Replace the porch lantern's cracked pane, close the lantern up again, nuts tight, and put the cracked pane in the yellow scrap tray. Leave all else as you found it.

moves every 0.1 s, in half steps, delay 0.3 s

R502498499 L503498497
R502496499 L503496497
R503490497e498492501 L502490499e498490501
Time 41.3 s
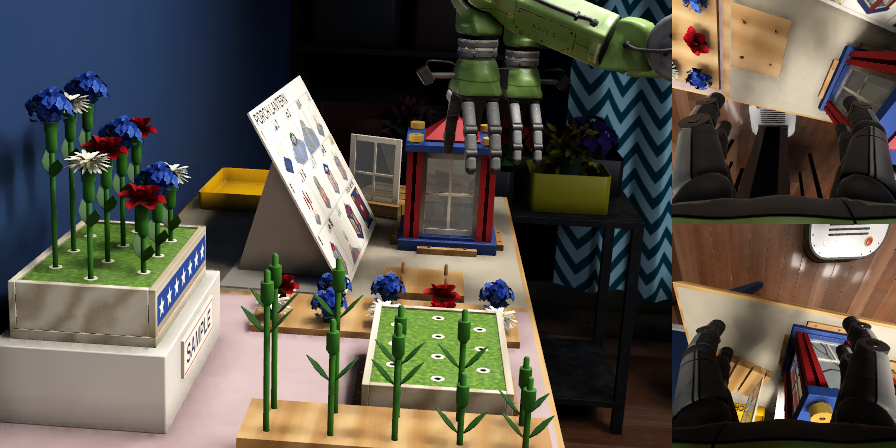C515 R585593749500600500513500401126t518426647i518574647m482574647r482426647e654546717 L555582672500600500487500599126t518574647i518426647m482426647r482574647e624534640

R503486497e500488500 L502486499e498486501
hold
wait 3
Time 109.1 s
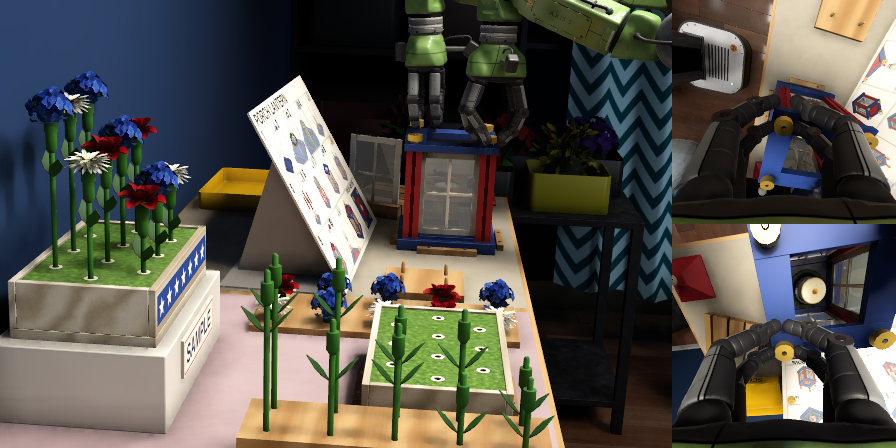C515 R543580740507600499492500400000t519490643i518506642m482517646r482483646e616517753 L568579703501600493403500476011t518514646i518487646m482482648r482518647e637535679

R494498513501384502500 L511500514500384500500m500507498r500493498
R492496510501384502500e497552499 L509500515500384500500m500507498e500486500
R488498507500386500500 L505498516500384500500r500492497e503474498
R489498505500386500500m500487495 L502498515500384500500m500508497r500491497e499492498
R488496500501384502500 L498500515502384499500e494512501
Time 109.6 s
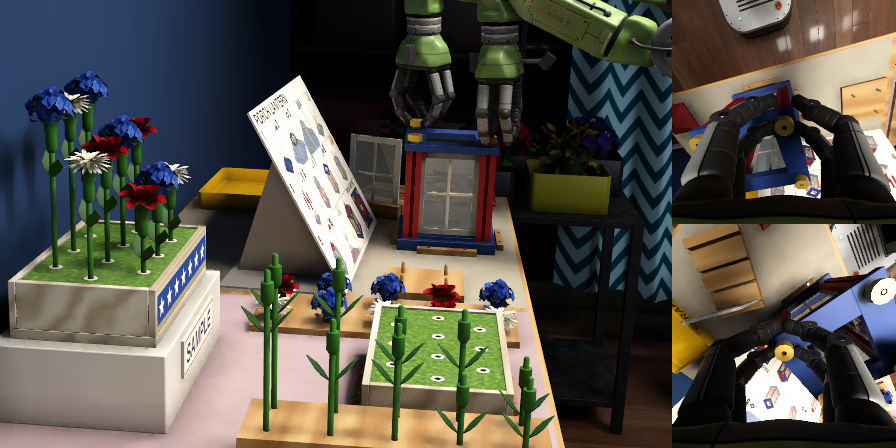C515 R542580744504600506584500446000t519490643i518506642m482517646r482482646e616514753 L571580706507600498475500403013t518515646i518485646m482482647r482518648e636538680

R488496496501384502500 L495500515503384501500m500509497r500491497e492520502
R489498493500384500500 L492498514501384502500m500509497r500490496e494520501
R490498492500384500500 L490498511500384500500m500509497
R493496488498384501500 L488498507500384500500m500510497r500489496
R496498486500392500500 L489498505501392502500t500503500i500496500m500507496r500492496
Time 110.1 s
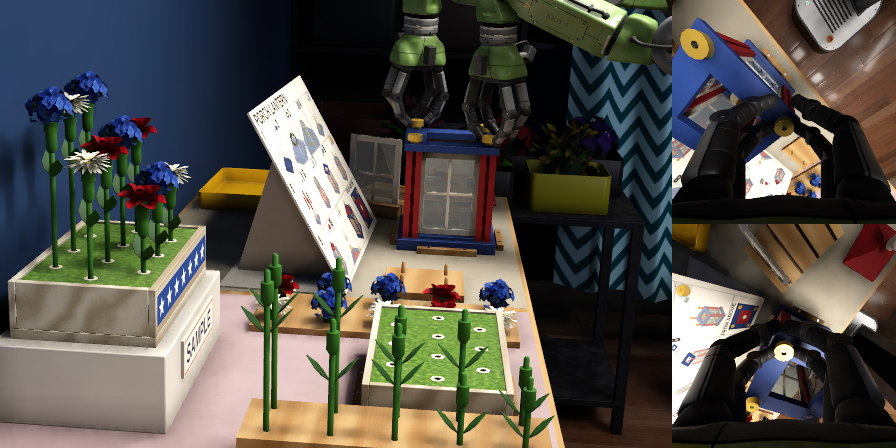C515 R537580744496600506582499558000t519490643i518506642m482517646r482482646e616518753 L569580711504600506580500441013t518515646i518485646m482483647r482518648e636538680

R500498493500432500500t500497501i500504501m500491497r500508497 L495498503501432502500t500508500i500492500m500501497r500497497
R503496498500474500500t500491502i500511503m500500499r500500499 L499498503i500492500m500500497r500498497
Rt500488503i500516504m500505500r500495501 L501496502500496500500m500500498r500500498
Rt500490502m500506500r500495501 Lm500500499
R503498501i500508502m500506500r500495501 Lr500501499
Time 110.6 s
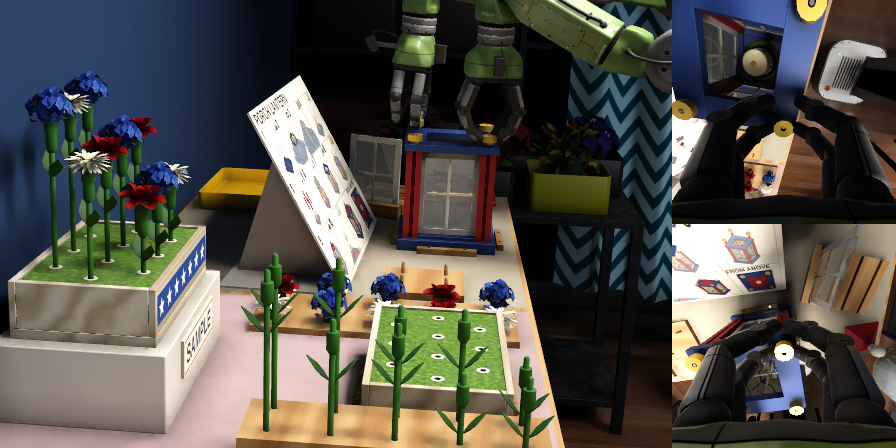C515 R535580741493600502522500598003t519489644i518508643m482517646r482482646e616515753 L567580712500600507600500510023t518520647i518481646m482481646r482518646e635543680

Rm500503500r500498500 Lm500499500
R503498501498502501500m500501500 Lt500503500i500497500m500496500r500505500
R503492501498512501500e497504502 Lm500494501r500506501
R505484504500528500500e496516500 L502498499500502500500t500499500i500501500m500498502r500503502e496498500
R507488507500564500500 L504490500500510500500t500494499i500508498m500505500r500496500
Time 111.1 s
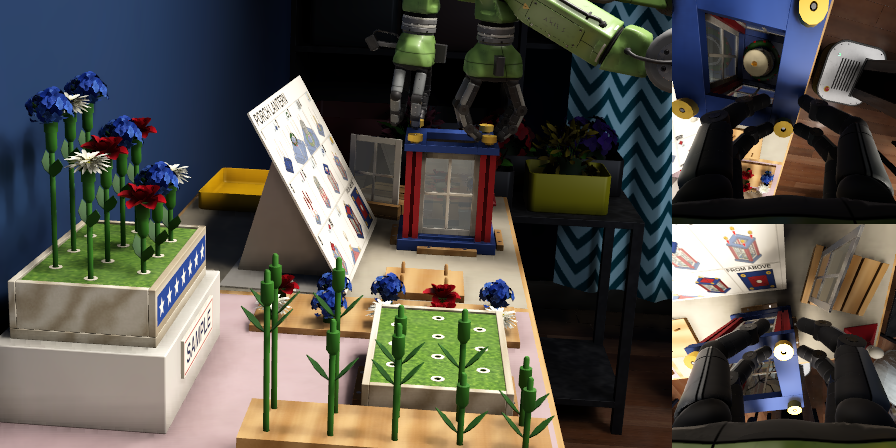C515 R535579741493600502521500598029t519477646i518522647m482523646r482477647e616515753 L566579712500600507599500510030t518523646i518477646m482480645r482520644e635543680

R510496513500598500500 L507484500501526502500t500498500i500502500m500500501r500500501
R515498512500614500500e493522500 L511488498501564502500t500498500i500502500m500502500r500499500e502472499
R518498510500618500500 L517496497500600500500t500502501i500497501m500498501r500502501
R519500507500618500500 L517498494500614500500
R519500505500618500500 L517500490500616500500
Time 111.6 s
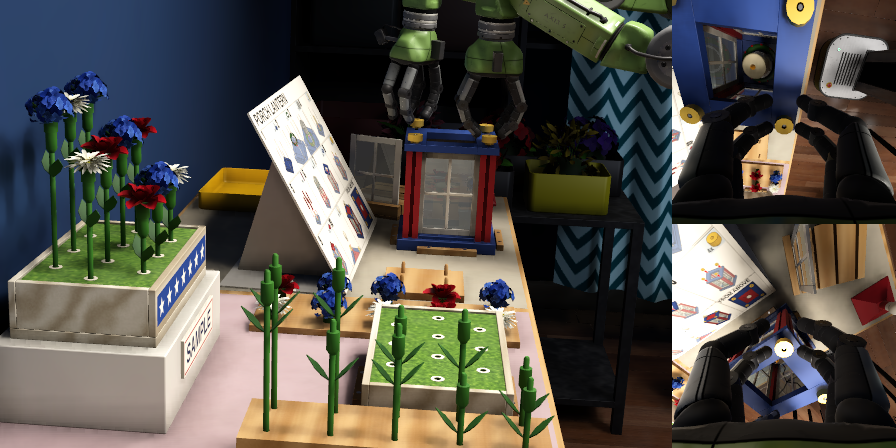C515 R536577743495600505570500571029t519477646i518523647m482523646r482477646e616519753 L567577712500600507600500495026t518521646i518479646m482478646r482522646e635542680

R518498498500618500500 L513498487498618501500
R518498496500618500500 L510498487498618501500
R516498492500618500500 L507500484499618498500
R515498491500618500500e493502500 L504498483499618498500e494484501
R513498487499616498500 L499498484500618500500
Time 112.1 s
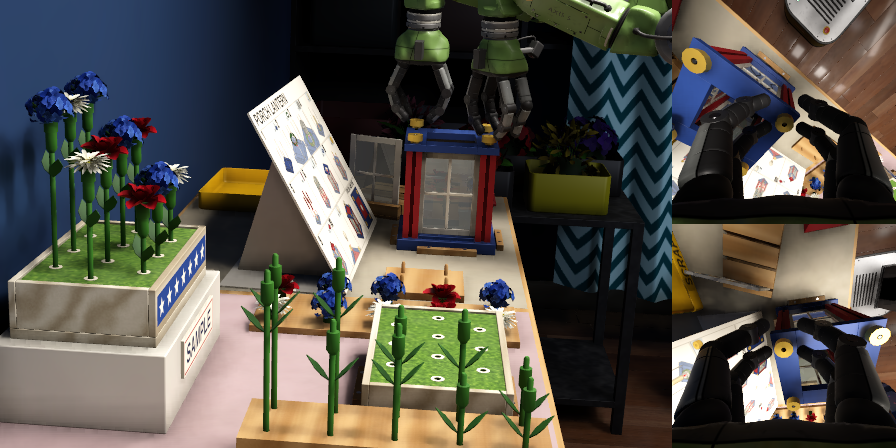C515 R541578744502600507595501469029t519477646i518523647m482523646r482477646e616524753 L571577709506600503544501410030t518523647i518477647m482477647r482523646e637533679

R512498485499616498500 L498498485500618500500e502476499
R507498484500618500500 L493498485500618500500e500474500
R504498483500618500500e494508499 L491498489500618500500e498492501
R499500484500618500500e496498500 L489500490498618501500e497506502
R495496484500618500500e496492500 L487498494498618501500e498504501
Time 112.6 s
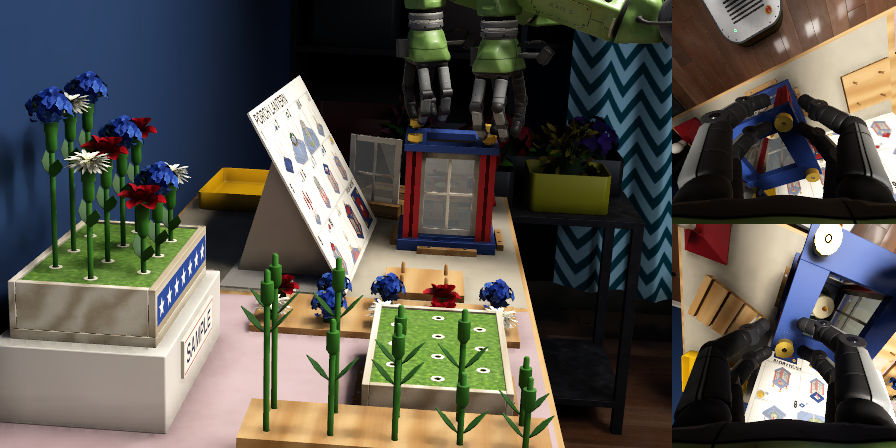C515 R544577741507600501516500401029t519477646i518523647m482523646r482477646e615527752 L570577705506600496439501421030t518523647i518477647m482477647r482523646e638527679

R493498488500618500500e496494500 L487498498500618500500e498504501
R491498489498618501500e498496501 L488498503500616500500e497506502
R489498493499618503500e498498504 L487500506500616500500e498504501
R489500497500616500500e500498500 L489500509500618500500e498504501
R490506499500598500500e497498502 L490498511501618502500e498504501
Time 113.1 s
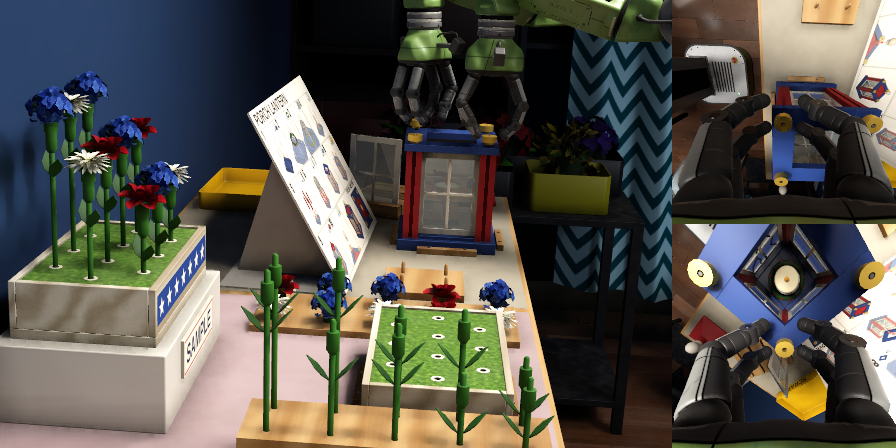C515 R542577737505600495419501441029t519477646i518523647m482523646r482477646e614527752 L566577703499600493402501518030t518523647i518477647m482477647r482523646e638527679

R493512500500574500500t500502500i500497500m500498500r500502500e498498501 L494500513501614502500e497508499
R497508499500540500500t500504500i500495500m500496500r500505500 L496506512500598500500e497510499
Rt500504500i500495500m500496500e494540499 L499512510500574500500t500496500i500503500m500503500r500498500
R503500501499502503500t500504500i500495500m500496500r500505500 L501508506500540500500t500494500i500505500m500505500r500495500
Rt500504500i500496500m500496500r500505500 Lt500494500m500506500
